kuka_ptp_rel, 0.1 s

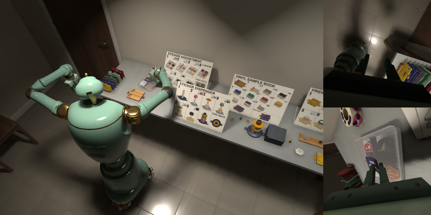R joints 93 44 -93 67 -79 60 -155, 668 -245 56, 33 54 -78, -39 -67 -63, 12. L joints 126 71 -99 121 147 -123 -11, 407 329 192, 1 2 -100, 97 -25 1, 44. Torso joints 269. Base. Camera -745 -606 1455, 61 13 -78, 11 -99 -7

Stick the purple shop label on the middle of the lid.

R: PTP_REL {A1 0.84, A2 -0.53, A3 -0.86, A4 -0.35, A5 -0.96, A6 1.10, A7 0.55}
R: GRIP(12.4)
